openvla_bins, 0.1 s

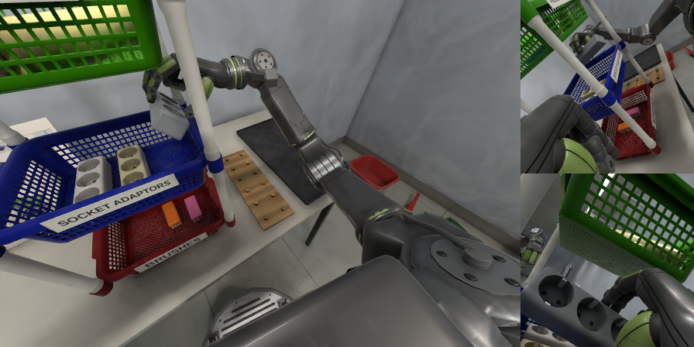R -182 -132 337, -66 75 9, -57 -41 -71, 42, tips 16 16 124, 24 73 125, 7 73 125, -10 43 56, -22 42 51. L -458 182 92, 19 46 87, -58 76 -28, 0, tips 21 -44 80, 17 -48 124, 6 -44 74, -10 -40 66, -22 -39 59. Base. Head -22 48. Camera 532, 0 -67 -74

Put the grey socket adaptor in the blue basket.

117 138 129 135 132 121 73 128 128 128 128 128 128 128 128 128 128 128 128 128 128 128 128 128 128 128 128 128 0 128 128 128 128 128 128 128 128 128 128 128 128 128 128 128 128 128 128 128 128
